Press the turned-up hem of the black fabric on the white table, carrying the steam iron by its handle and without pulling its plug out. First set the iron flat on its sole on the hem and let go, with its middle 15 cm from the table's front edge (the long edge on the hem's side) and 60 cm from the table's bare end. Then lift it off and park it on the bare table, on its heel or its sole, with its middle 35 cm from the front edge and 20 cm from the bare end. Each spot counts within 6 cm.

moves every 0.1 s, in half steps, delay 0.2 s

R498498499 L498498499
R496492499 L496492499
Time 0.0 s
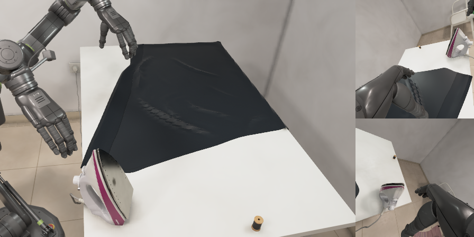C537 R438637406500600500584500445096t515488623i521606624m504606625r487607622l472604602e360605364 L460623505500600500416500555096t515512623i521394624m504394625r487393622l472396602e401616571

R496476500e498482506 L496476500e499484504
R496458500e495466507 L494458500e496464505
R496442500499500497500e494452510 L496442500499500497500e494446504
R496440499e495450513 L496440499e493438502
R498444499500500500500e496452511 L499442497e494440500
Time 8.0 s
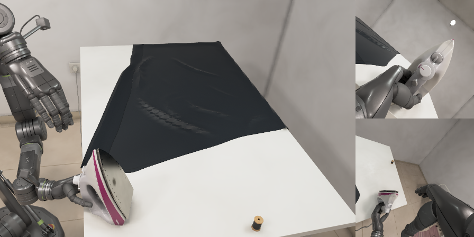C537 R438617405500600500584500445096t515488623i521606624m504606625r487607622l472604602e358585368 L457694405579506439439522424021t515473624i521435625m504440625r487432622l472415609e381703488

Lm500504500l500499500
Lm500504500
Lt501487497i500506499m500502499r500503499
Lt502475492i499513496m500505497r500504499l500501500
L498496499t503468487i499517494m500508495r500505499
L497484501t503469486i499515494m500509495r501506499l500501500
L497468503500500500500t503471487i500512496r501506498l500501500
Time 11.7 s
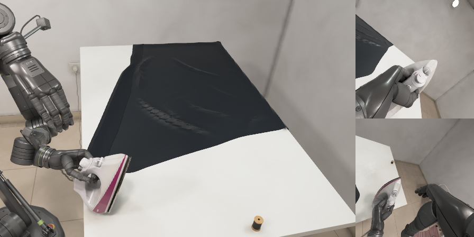C537 R438617406500600500584501445096t515488623i521606624m504606625r487607622l472604602e358585368 L456671404564516424423507437000t514460620i520444622m504452621r488441620l472419610e389702492

hold
hold
hold
hold
hold
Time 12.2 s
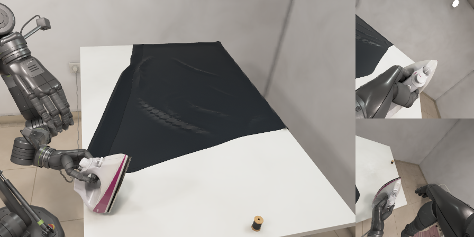C537 R438617406500600500584501445096t515488623i521606624m504606625r487607622l472604602e358585368 L456671404564516424423507437000t514460620i520444622m504452621r488441620l472419610e389702492

hold
hold
hold
hold
hold
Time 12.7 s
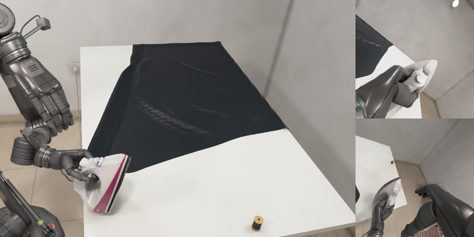C537 R438617406500600500584501445096t515488623i521606624m504606625r487607622l472604602e358585368 L456671404564516424423507437000t514460620i520444622m504452621r488441620l472419610e389702492

hold
hold
hold
hold
hold
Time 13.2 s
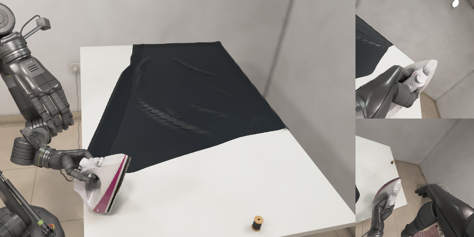C537 R438617406500600500584501445096t515488623i521606624m504606625r487607622l472604602e358585368 L456671404564516424423507437000t514460620i520444622m504452621r488441620l472419610e389702492

hold
hold
hold
hold
hold
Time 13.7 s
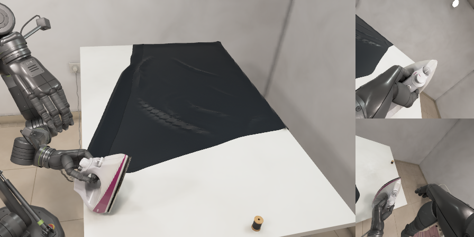C537 R438617406500600500584501445096t515488623i521606624m504606625r487607622l472604602e358585368 L456671404564516424423507437000t514460620i520444622m504452621r488441620l472419610e389702492

hold
hold
hold
hold
hold
